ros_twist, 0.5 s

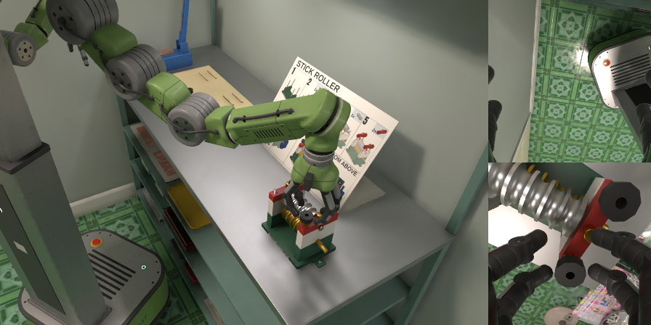R 88 -770 159, 0 -1 -100, 1 -100 1, 37, tips 18 -27 146, 18 26 147, -18 25 146, -18 -25 146. L 418 256 161, 0 0 -100, -38 -92 0, 126, tips 18 74 147, 18 -74 147, -18 -74 147, -18 74 147. Base. Camera -535 -936 809, 68 36 -63, 48 -88 2

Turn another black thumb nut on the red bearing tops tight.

right_twist: {linear: {x: -0.020, y: 0.029, z: -0.001}, angular: {x: -0.01, y: 0.01, z: 2.16}}
right_gripper: {position: 0.037}
right_thumb: {thumb_x: 0.000, thumb_y: 0.000, thumb_z: 0.000}
right_index: {index_x: 0.000, index_y: 0.000, index_z: 0.000}
right_middle: {middle_x: 0.000, middle_y: 0.000, middle_z: 0.000}
right_ring: {ring_x: 0.000, ring_y: 0.000, ring_z: 0.000}
left_twist: {linear: {x: 0.000, y: 0.000, z: 0.000}, angular: {x: 0.00, y: 0.00, z: 0.00}}
left_gripper: {position: 0.126}
left_thumb: {thumb_x: 0.000, thumb_y: 0.000, thumb_z: 0.000}
left_index: {index_x: 0.000, index_y: 0.000, index_z: 0.000}
left_middle: {middle_x: 0.000, middle_y: 0.000, middle_z: 0.000}
left_ring: {ring_x: 0.000, ring_y: 0.000, ring_z: 0.000}
cmd_vel: {linear: {x: 0.000, y: 0.000}, angular: {z: 0.000}}
